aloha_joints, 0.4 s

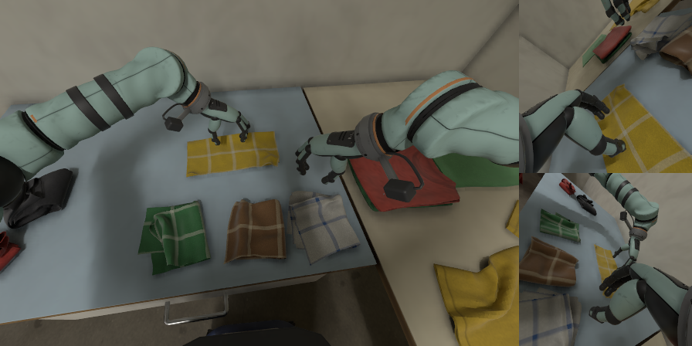R joints 75 80 -45 136 101 -70 44, 444 -138 243, 1 2 -100, 60 80 2, 29, tips 12 19 104, 18 61 105, 3 60 106. L joints 88 43 -59 80 119 -73 -11, 602 24 183, 0 -3 -100, -16 99 -3, 48, tips 13 -9 104, 18 -70 105, 3 -70 105. Torso joints 127. Base. Head -5 38. Camera 228 -8 566, 57 -7 -82, -8 -100 2
[1.529, 0.749, -1.022, 1.391, 2.070, -1.274, -0.197, 0.60, 0.013, -0.009, 0.104, 0.018, -0.070, 0.105, 0.003, -0.070, 0.105, 1.306, 1.403, -0.790, 2.372, 1.770, -1.226, 0.760, 0.36, 0.012, 0.019, 0.104, 0.018, 0.061, 0.105, 0.003, 0.060, 0.106, 0.127, 0.000, 0.000, 0.000, -0.087, 0.664]

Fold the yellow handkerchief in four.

[1.496, 0.691, -1.010, 1.311, 2.087, -1.294, -0.326, 0.62, 0.013, -0.009, 0.104, 0.018, -0.070, 0.105, 0.003, -0.070, 0.105, 1.273, 1.441, -0.760, 2.405, 1.837, -1.185, 0.637, 0.36, 0.012, 0.019, 0.105, 0.018, 0.060, 0.105, 0.004, 0.060, 0.106, 0.127, 0.000, 0.000, 0.000, -0.088, 0.664]
